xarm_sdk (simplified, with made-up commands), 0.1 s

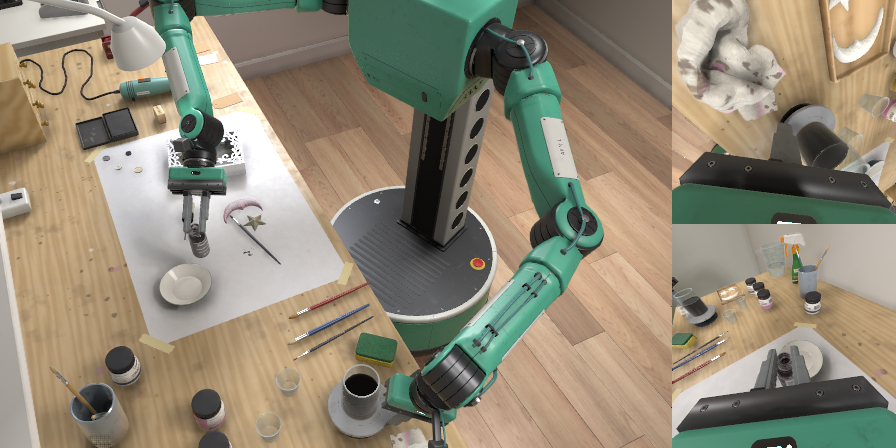R 728 -60 937, 67 57 -48, 65 -76 0, 19. L 745 474 858, 13 -34 -93, 52 -78 35, 0. Camera 1183 724 1915, -50 -44 -75, -67 75 0
right.set_servo_cartesian([727.6, -60.1, 936.5, 179.5, -61.4, 40.9])
right.set_gripper_position(149)
left.set_servo_cartesian([744.8, 474.0, 858.1, 159.3, 4.3, 31.9])
left.set_gripper_position(0)

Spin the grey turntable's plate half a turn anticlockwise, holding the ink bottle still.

right.set_servo_cartesian([727.7, -60.0, 936.5, 179.5, -61.4, 40.9])
right.set_gripper_position(133)
left.set_servo_cartesian([744.8, 474.7, 858.4, 159.3, 4.6, 31.9])
